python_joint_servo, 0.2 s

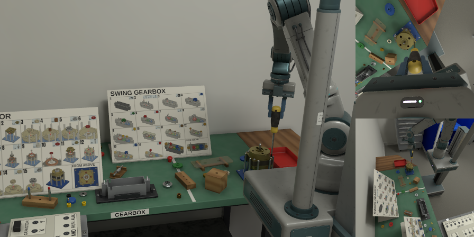R joints -61 24 -72 126 31 55 0, 415 10 268, -7 4 -100, -49 -87 0, 31. Torso joints 598. Base. Camera -1018 715 846, 91 -21 -36, -22 -97 2
arm.servo_j([-1.071, 0.421, -1.260, 2.206, 0.534, 0.959, -0.007])
arm.gripper.move(0.031)
torso.move(0.598)
base.move(0.000, 0.000, 0.000)

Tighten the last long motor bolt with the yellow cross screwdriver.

arm.servo_j([-1.131, 0.504, -1.379, 2.231, 0.672, 0.996, 0.365])
arm.gripper.move(0.022)
